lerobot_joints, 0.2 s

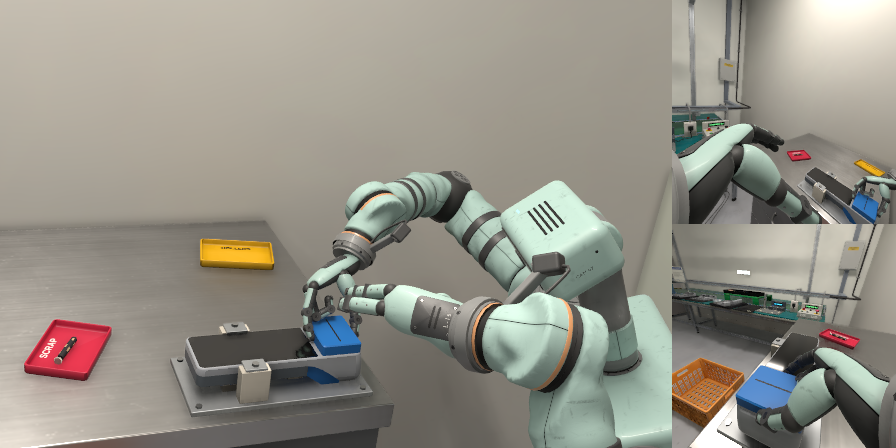R joints 113 82 -62 120 -87 54 -135, 511 -61 976, -25 60 -76, 92 39 1, 32, tips 16 10 104, 15 73 105, 5 38 52. L joints 71 96 19 103 144 -91 93, 458 266 1198, 12 -83 -54, -98 -3 -18, 81, tips 13 10 103, 18 -89 104, 3 -89 105. Torso joints 67. Base. Camera 540 1086 1641, -1 -92 -40, -99 -4 12
{"right_j1.pos": 112.6, "right_j2.pos": 82.0, "right_j3.pos": -62.4, "right_j4.pos": 120.0, "right_j5.pos": -86.7, "right_j6.pos": 54.3, "right_j7.pos": -135.1, "right_grip.pos": 40, "right_thumb_x.pos": 16.3, "right_thumb_y.pos": 10.4, "right_thumb_z.pos": 104.5, "right_index_x.pos": 14.6, "right_index_y.pos": 73.0, "right_index_z.pos": 105.4, "right_middle_x.pos": 5.4, "right_middle_y.pos": 38.0, "right_middle_z.pos": 52.5, "left_j1.pos": 70.8, "left_j2.pos": 95.6, "left_j3.pos": 18.7, "left_j4.pos": 103.0, "left_j5.pos": 143.8, "left_j6.pos": -90.6, "left_j7.pos": 92.9, "left_grip.pos": 100, "left_thumb_x.pos": 12.7, "left_thumb_y.pos": 10.3, "left_thumb_z.pos": 103.3, "left_index_x.pos": 17.8, "left_index_y.pos": -89.0, "left_index_z.pos": 104.3, "left_middle_x.pos": 3.4, "left_middle_y.pos": -89.5, "left_middle_z.pos": 105.3, "t1.pos": 67.0, "forward.pos": 0.0, "left.pos": 0.0, "turn_left.pos": 0.0}

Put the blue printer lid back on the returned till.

{"right_j1.pos": 113.4, "right_j2.pos": 81.5, "right_j3.pos": -62.3, "right_j4.pos": 119.5, "right_j5.pos": -86.5, "right_j6.pos": 55.8, "right_j7.pos": -134.8, "right_grip.pos": 22, "right_thumb_x.pos": 15.3, "right_thumb_y.pos": 36.6, "right_thumb_z.pos": 98.6, "right_index_x.pos": 14.8, "right_index_y.pos": 47.1, "right_index_z.pos": 101.3, "right_middle_x.pos": 5.6, "right_middle_y.pos": 37.5, "right_middle_z.pos": 52.8, "left_j1.pos": 71.1, "left_j2.pos": 96.0, "left_j3.pos": 18.6, "left_j4.pos": 102.9, "left_j5.pos": 144.1, "left_j6.pos": -90.6, "left_j7.pos": 92.9, "left_grip.pos": 100, "left_thumb_x.pos": 12.7, "left_thumb_y.pos": 10.2, "left_thumb_z.pos": 103.3, "left_index_x.pos": 17.8, "left_index_y.pos": -89.0, "left_index_z.pos": 104.3, "left_middle_x.pos": 3.4, "left_middle_y.pos": -89.4, "left_middle_z.pos": 105.3, "t1.pos": 66.6, "forward.pos": 0.1, "left.pos": 0.0, "turn_left.pos": 0.0}
